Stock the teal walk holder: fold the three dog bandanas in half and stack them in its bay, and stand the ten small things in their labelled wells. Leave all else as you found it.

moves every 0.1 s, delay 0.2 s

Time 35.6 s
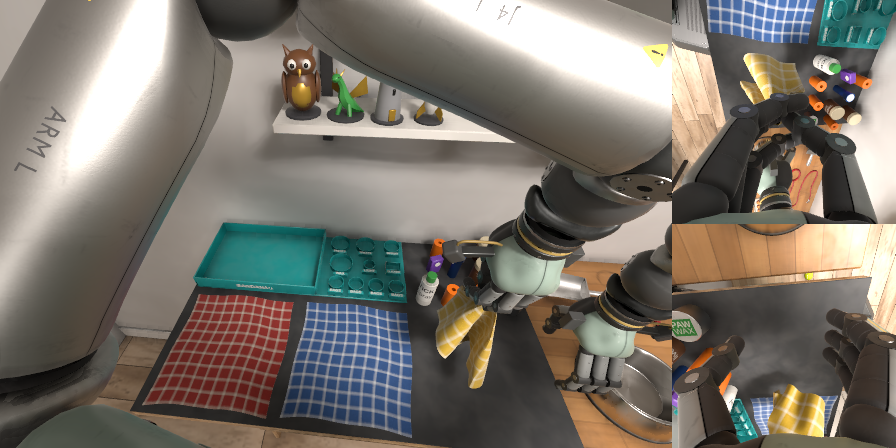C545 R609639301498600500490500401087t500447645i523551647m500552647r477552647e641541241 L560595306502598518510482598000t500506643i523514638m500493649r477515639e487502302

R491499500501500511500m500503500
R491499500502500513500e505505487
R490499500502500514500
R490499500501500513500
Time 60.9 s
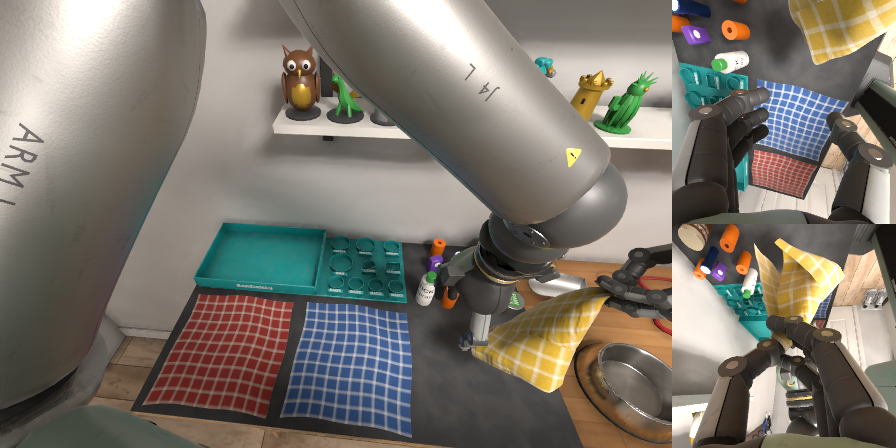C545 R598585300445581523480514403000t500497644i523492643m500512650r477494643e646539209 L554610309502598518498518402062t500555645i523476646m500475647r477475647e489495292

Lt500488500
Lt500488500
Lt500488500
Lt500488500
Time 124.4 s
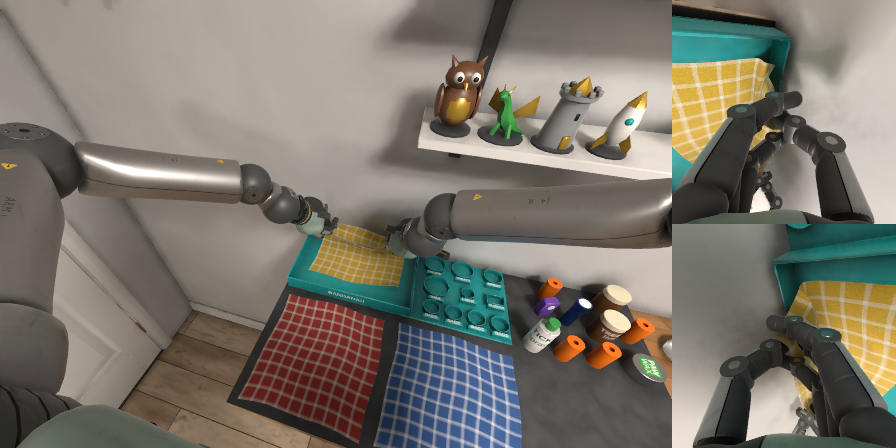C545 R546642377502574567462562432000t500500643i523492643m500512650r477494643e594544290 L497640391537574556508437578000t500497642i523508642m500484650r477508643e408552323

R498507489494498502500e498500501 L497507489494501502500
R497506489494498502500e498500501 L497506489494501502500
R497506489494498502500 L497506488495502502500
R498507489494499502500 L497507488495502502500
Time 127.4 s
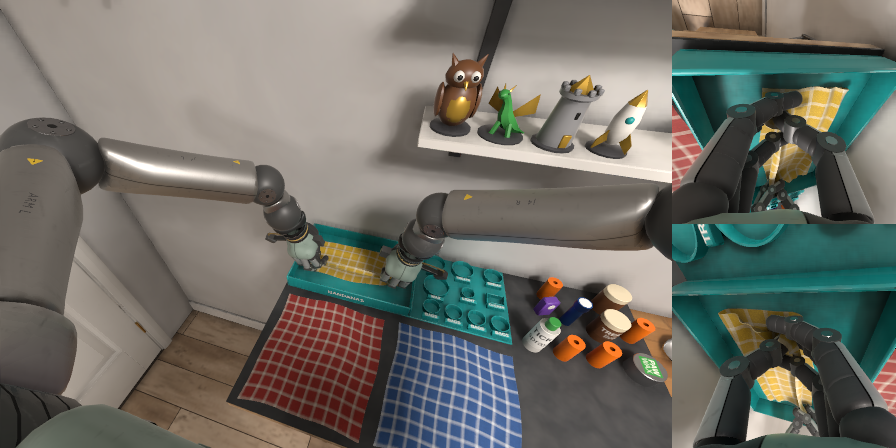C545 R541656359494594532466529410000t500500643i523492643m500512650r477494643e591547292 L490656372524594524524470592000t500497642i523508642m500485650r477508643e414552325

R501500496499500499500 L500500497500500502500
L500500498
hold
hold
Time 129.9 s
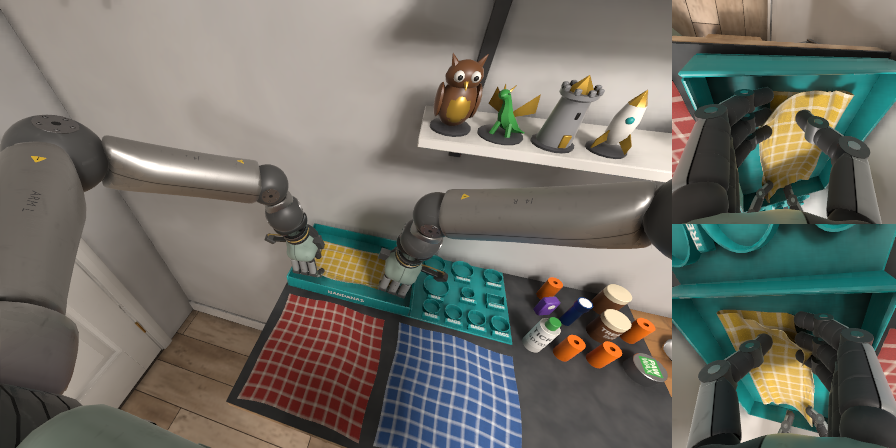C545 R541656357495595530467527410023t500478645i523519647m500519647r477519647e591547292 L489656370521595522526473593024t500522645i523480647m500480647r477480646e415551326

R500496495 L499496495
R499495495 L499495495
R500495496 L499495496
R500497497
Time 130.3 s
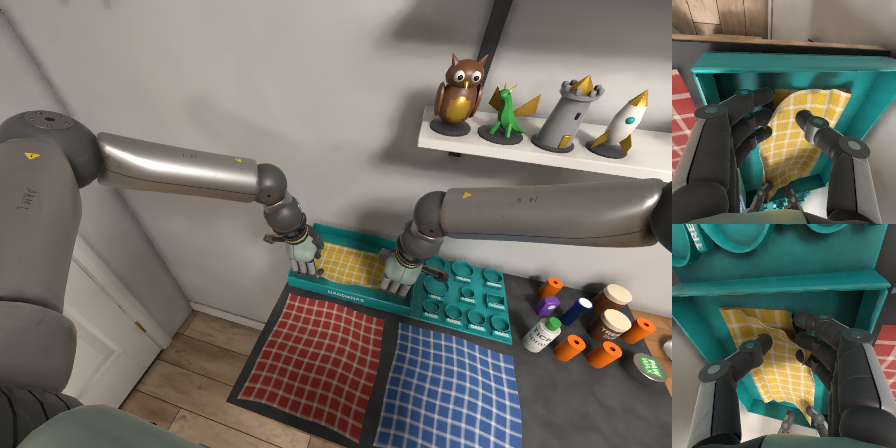C545 R541655355495595530467527410023t500478645i523519647m500519647r477519647e591545291 L489655369521595522526472593024t500522645i523480647m500480647r477480646e414550326

hold
hold
hold
R501497497500500499500 L500497497
R501494496 L499494496
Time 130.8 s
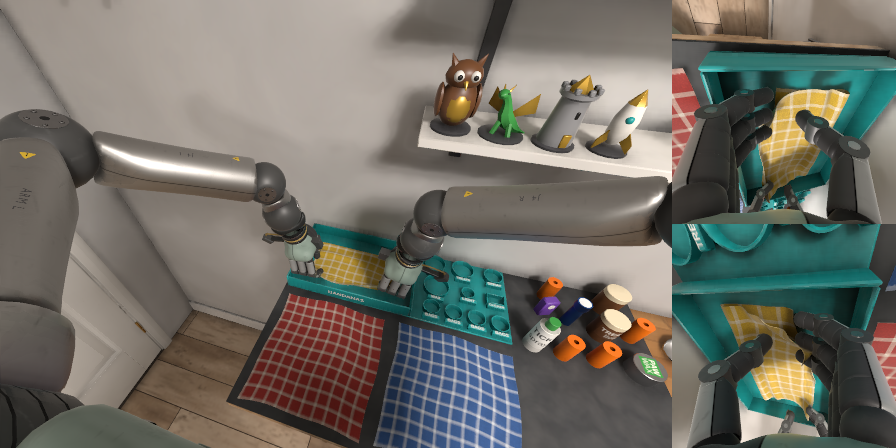C545 R540654355495595530467527410023t500479645i523519647m500519647r477519647e591545291 L489654368521595522526472593024t500522645i523480647m500480647r477480646e414549325

R500491495501500499500 L498490496501500501500
R500488493501500498500 L498488495502500501500
R500486491501500497500e497489499 L498486493502500501500
R500486490501500497500e497486498 L498485492502500502500
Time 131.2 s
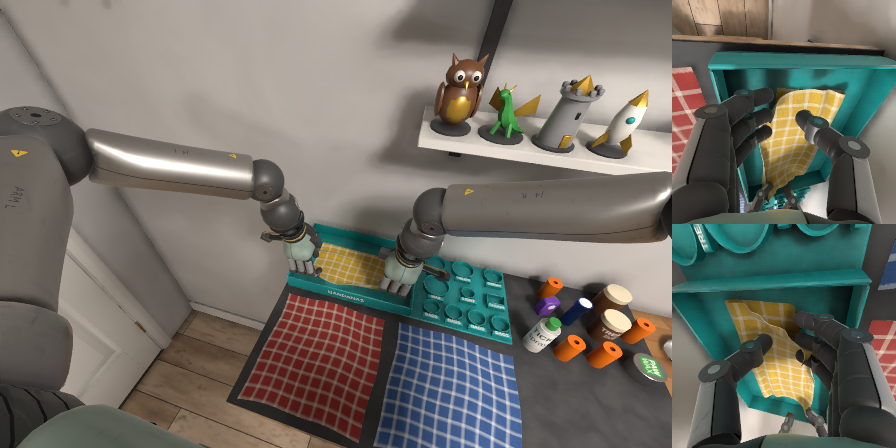C545 R540651353497595531467528410023t500479645i523519647m500519647r477519647e592543291 L488651367521595523526472592024t500522645i523480647m500480647r477480646e413548325

R499486490501500498500 L497486491
R499486489 L498486491501500501500
R500486488500500499500 L498486490501500501500
R499487488 L499486489501500501500
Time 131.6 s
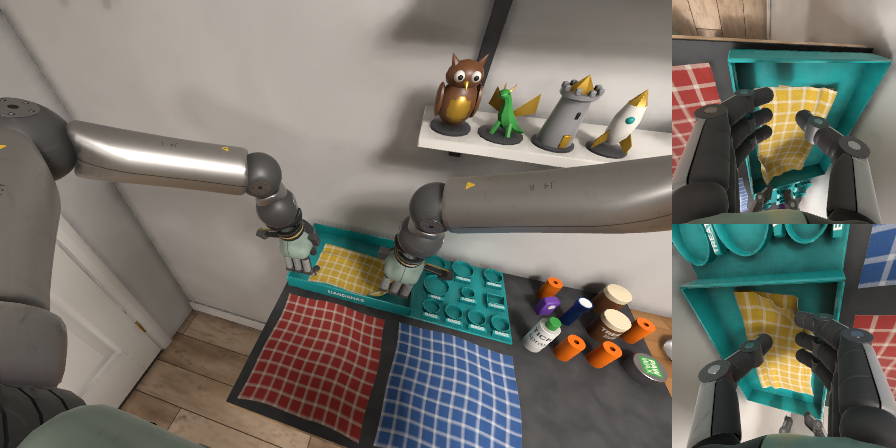C545 R540645350500595532468531410023t500479645i523519647m500519647r477519647e591537290 L487645364519595526526470592024t500522645i523480647m500480647r477480646e411545323

R498487487500500499500 L499487488501500502500
R498488486499500498500 L499488488
R498490487 L499489488500500501500
R498491489 L499492489
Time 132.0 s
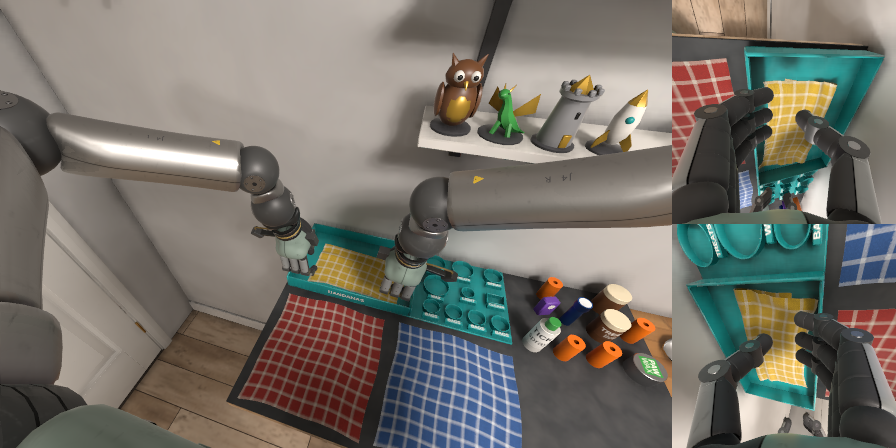C545 R539640344502595532469531410023t500479645i523519647m500519647r477519647e592533288 L486640360517595527527469591024t500522645i523480647m500480647r477480646e409542322

R499493491 L500494491500500501500
R499495493500500499500 L501495494
L501497496
R500499498500500500500
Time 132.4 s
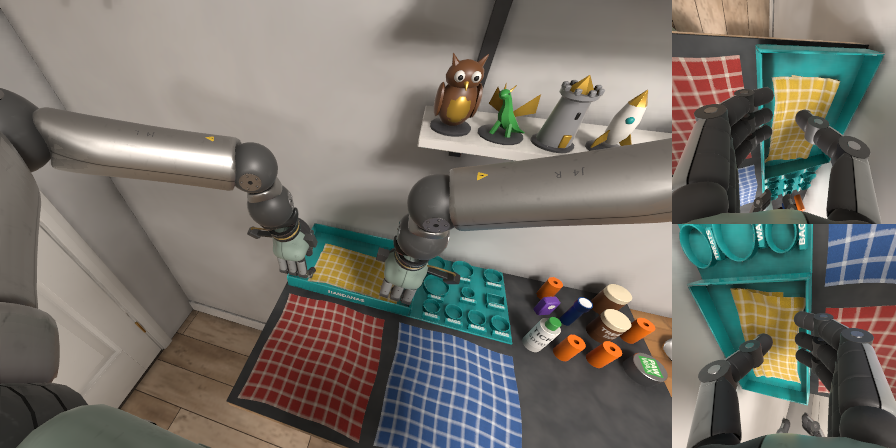C545 R538637341503595531469531410023t500479645i523519647m500519647r477519647e592530288 L485637356516595527527469591024t500522645i523480647m500480647r477480646e408541321

hold
hold
R501500501 L502500501e505497502
R501502504501500499500 L505501504501500500500
R500504508502500498500 L507503507502500501500
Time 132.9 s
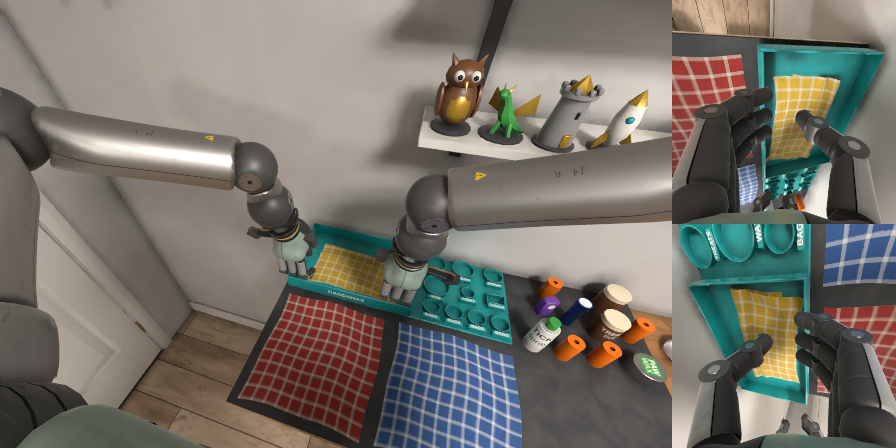C545 R538636340503595531469531410023t500479645i523519647m500519647r477519647e592530287 L485637356516595527527470591024t500522645i523480647m500480647r477480646e408540321

R500505511502500498500 L509505510503499501500
R501506514502500498500 L510506513504499501500
R501508515503500498500 L511507514504500501500
R501508515503500498500 L511507514504500501500
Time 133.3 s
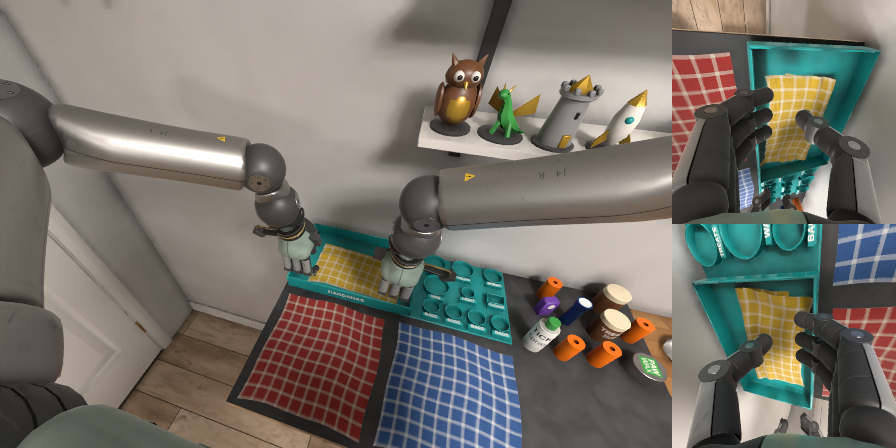C545 R538638344506594533470533411023t500479645i523519647m500519647r477519647e589531289 L488638359515594529527468591024t500522645i523480647m500480647r477480646e412540323

R502508515503500497500 L511508514504500500500
R502509514503500497500e486507506 L511509514504500500500
R503510514503500498500 L509509514505500501500
R504510514503500498500 L509509515504500501500
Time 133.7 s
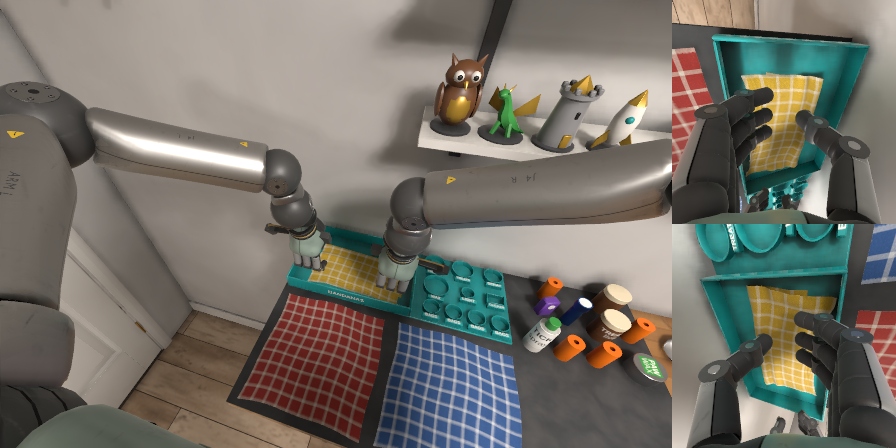C545 R538642351509593537471538412023t500479645i523519647m500519647r477519647e584535291 L492642366514593535527463589024t500522645i523480647m500480647r477480646e418542326

R505510513502501498500 L509509514503500501500
R505510512 L509510514
R505510512501500500500 L508511514
R505511512e500517503 L507511514e513507504
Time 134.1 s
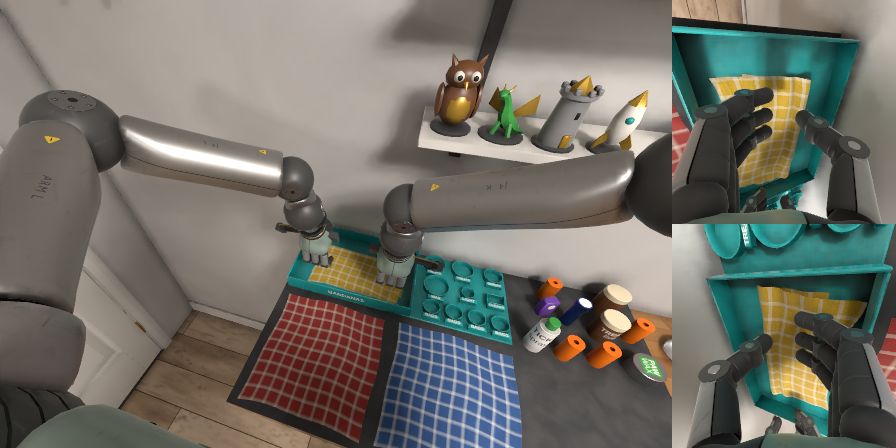C545 R540647358512591539472541413023t500479645i523519647m500519647r477519647e580538293 L496647373513591539528459587024t500522645i523480647m500480647r477480646e424545329

R505511512e502521503 L507511514e514507504
R505511510e500519503 L507510512e512508503
R505510508 L505509510e511508503
R503507505 L504507507
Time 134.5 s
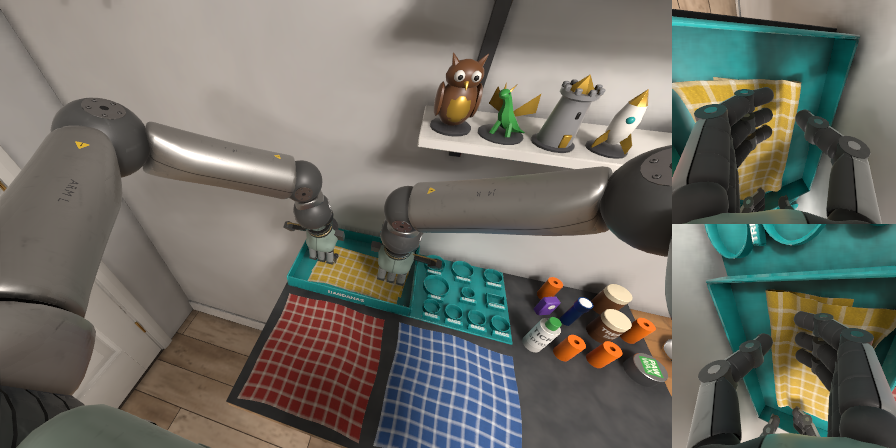C545 R542652364513591540472542414023t500479645i523519647m500519647r477519647e580545295 L499652380512591540528458587024t500522645i523480647m500480647r477480646e430548331

R502504503 L503504504
L502501502
R501500499
hold
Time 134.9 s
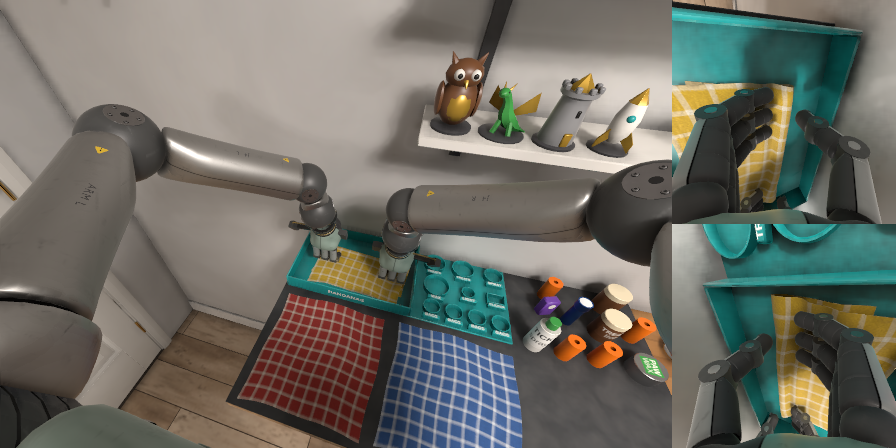C545 R543655367513591540472542414023t500479645i523519647m500519647r477519647e579548295 L501655384512591540528458587024t500522645i523480647m500480647r477480646e433550331

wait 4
L500499499
hold
R501500499 L500500499
hold
hold
hold
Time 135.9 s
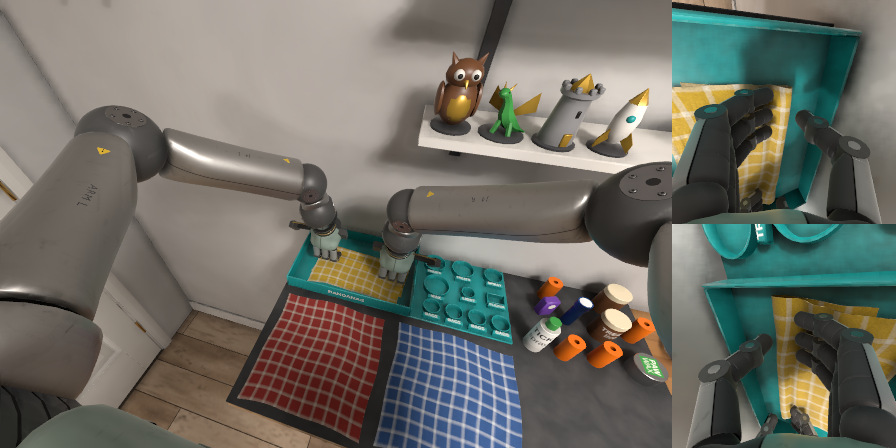C545 R544656367513591540472542414023t500479645i523519647m500519647r477519647e579549295 L501656385513591540528458587024t500522645i523480647m500480647r477480646e433551331

L501499499
R500500499 L501500499
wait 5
R501499499
L501500499
R501500499
hold
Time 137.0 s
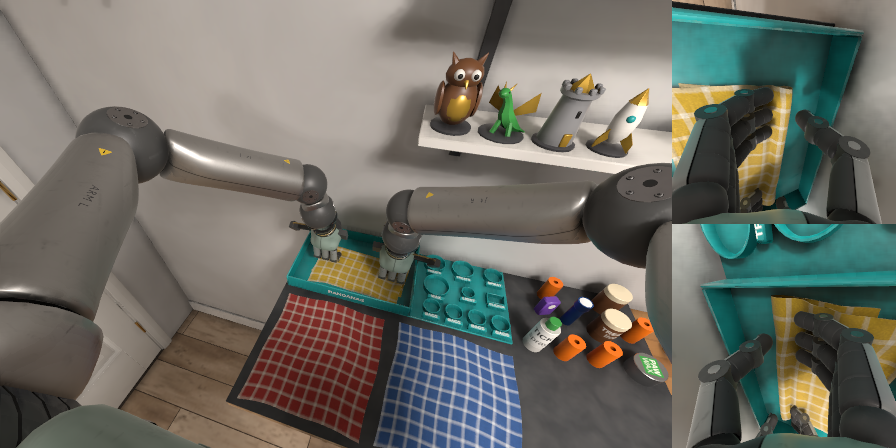C545 R543656368513591540472542414023t500479645i523519647m500519647r477519647e579549295 L501656385512591540528458587024t500522645i523480647m500480647r477480646e433551332

hold
L500500499
hold
R501500499
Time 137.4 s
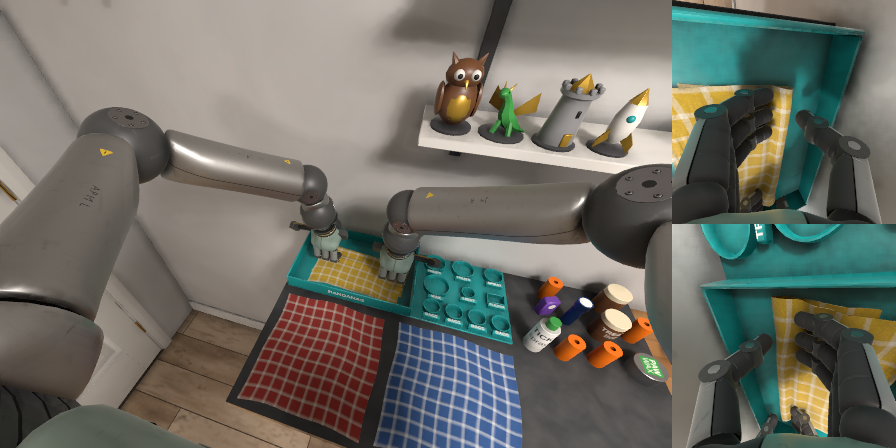C545 R544656368513591540472542414023t500479645i523519647m500519647r477519647e579549295 L501656385512591540528458587024t500522645i523480647m500480647r477480646e434551332

L501499499
L501500499
hold
R500500499
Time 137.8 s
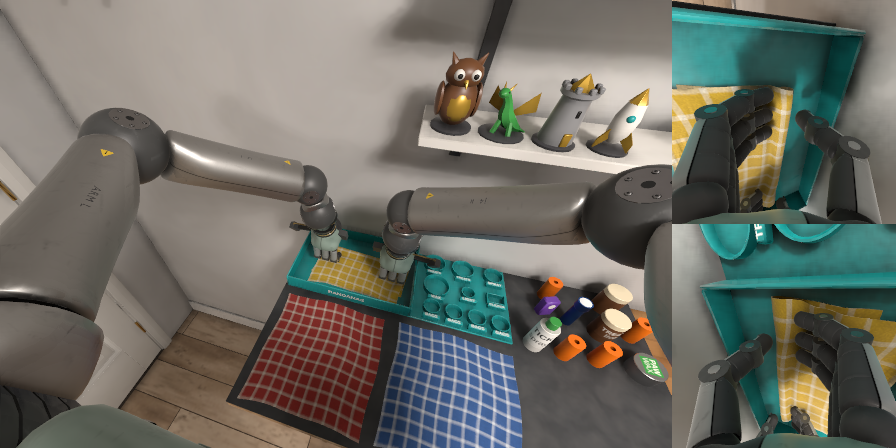C545 R544657368513591540472542414023t500479645i523519647m500519647r477519647e579550295 L501657385512591540528458587024t500522645i523480647m500480647r477480646e434551332

L501499499
hold
R501500499 L501500499
hold
L500500499
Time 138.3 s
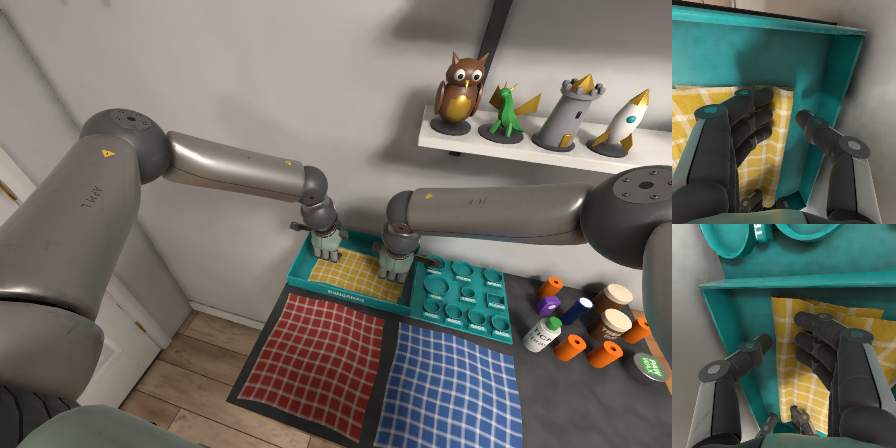C545 R544657368513591540472542414023t500479645i523519647m500519647r477519647e579550295 L501657385512591540528458587024t500522645i523480647m500480647r477480646e434552332

hold
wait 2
R501500499
R501501499
hold
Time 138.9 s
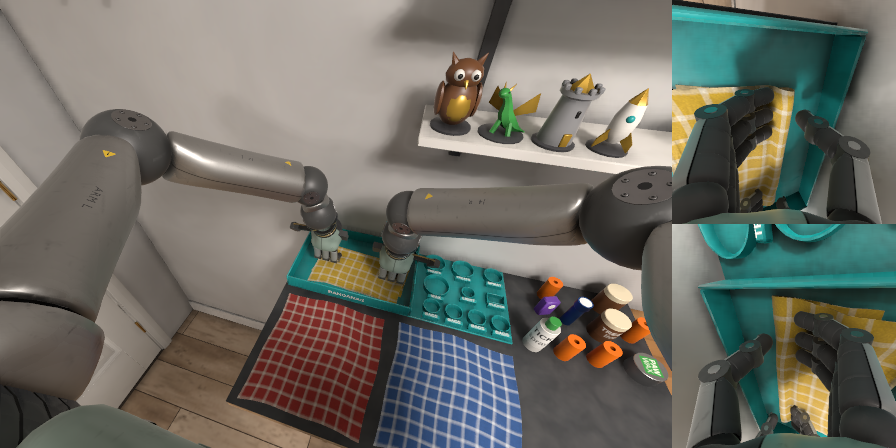C545 R544657368513591540472542414023t500479645i523519647m500519647r477519647e579550295 L501657385512591540528458587023t500522645i523481646m500481647r477480646e434552332

hold
Li500499500
Ri500501500
Rm500501500 Lm500499500
Rr500501500
L501499500
R501499500i500502501 L501499501i500498501
R502499502 L502499502
R502499502 L502499502
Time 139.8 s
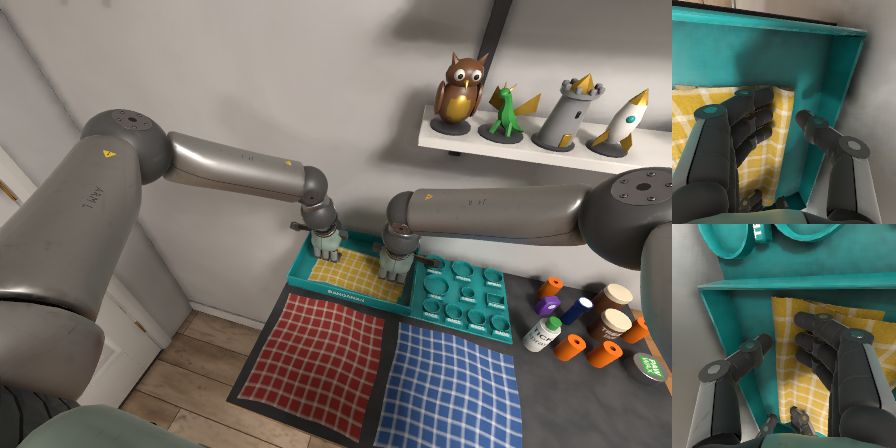C545 R544657368513591540472542414023t500479645i523519646m500519646r477519646e579550296 L501657386512591540528458587023t500522645i523481646m500480646r477481646e434552332

R502499502 L502499502
R501499502 L501499502
R501499502 L501499502
R502499501 L502499502
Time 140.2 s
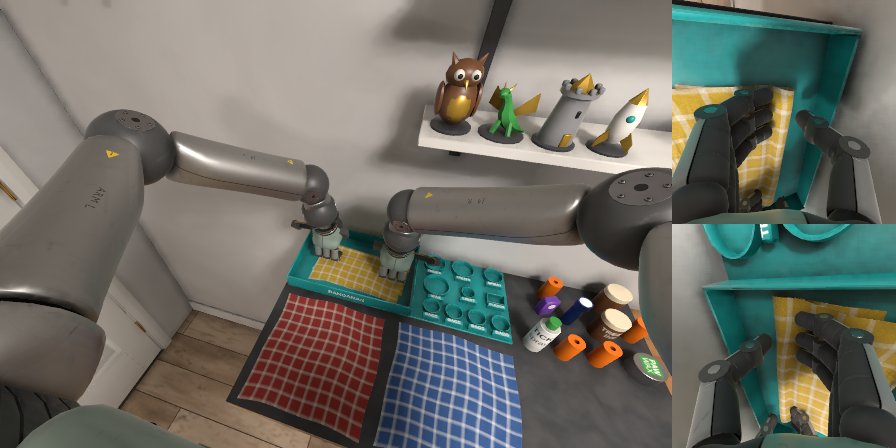C545 R544657370513591540472542414023t500479645i523520647m500520646r477520647e578550296 L502657387512591540528458587024t500522645i523480647m500480646r477481646e435552332

R502499501 L502498502
R502499502 L502498502
R501499502
R501499501 L501499501i500501500
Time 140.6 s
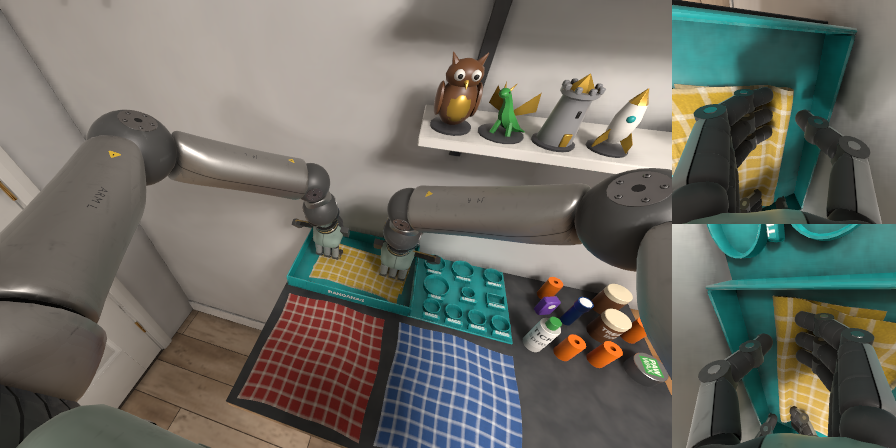C545 R545657371513591540472542414023t500479645i523520647m500520646r477520647e578551296 L502657388512591540528458587024t500522645i523480647m500480646r477481646e436552332

hold
R501499499
Ri500500501
Ri500499500
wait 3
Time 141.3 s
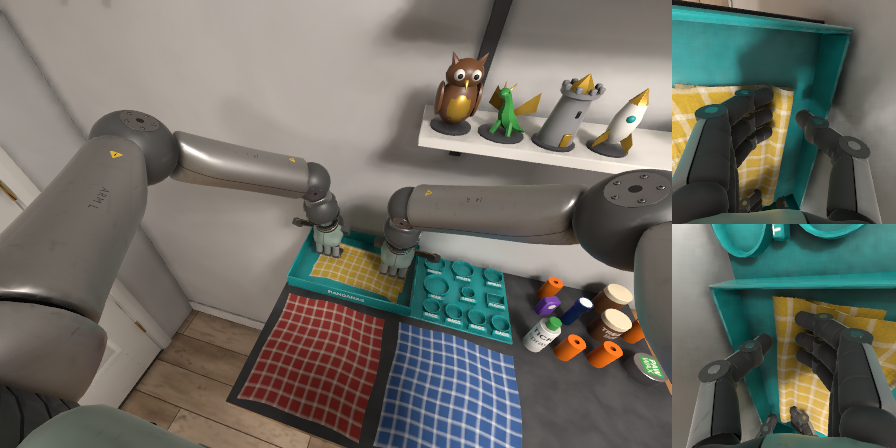C545 R545657372513591540472542414023t500478645i523519647m500520646r477520647e577551296 L502657389512591540528458587024t500522645i523480647m500480646r477481646e436552332

R501499499
R501500500
R502500502
R502500502
R502499502i500501500
R501499502
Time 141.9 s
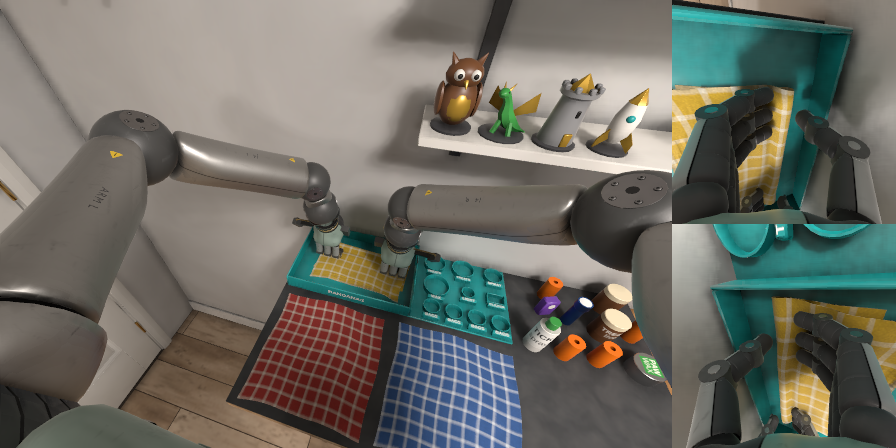C545 R545657372513591540472542414023t500478645i523519647m500520646r477520647e577551296 L502657389512591540528458587024t500522645i523480647m500480646r477481646e436552332

R501499501
hold
R501498499
hold
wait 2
